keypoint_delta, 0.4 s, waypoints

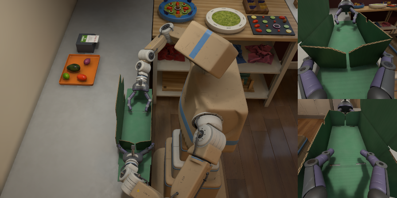R -58 1168 945, -10 45 -89, -99 0 11, 69, tips 0 -44 147, 0 42 147. L -69 1185 734, 7 35 94, 100 1 -7, 126, tips 0 87 138, 0 -86 137. Base. Camera 1219, 0 76 65, 100 0 0

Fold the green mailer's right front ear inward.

R523484598514539526528456467t500499499i500500500 L500500500499500502499501500t500483507i500521508 B500500500
